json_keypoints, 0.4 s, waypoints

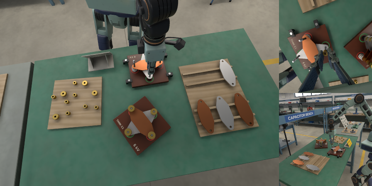R 408 305 119, 0 0 -100, 95 33 0, 16. Base. Camera 687 334 602, -31 -10 -94, -22 97 -3
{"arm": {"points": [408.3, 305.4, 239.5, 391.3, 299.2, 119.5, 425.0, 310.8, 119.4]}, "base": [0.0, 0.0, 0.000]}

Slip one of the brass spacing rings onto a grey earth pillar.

{"arm": {"points": [407.9, 305.5, 208.6, 398.5, 302.0, 88.6, 417.4, 308.5, 88.6]}}
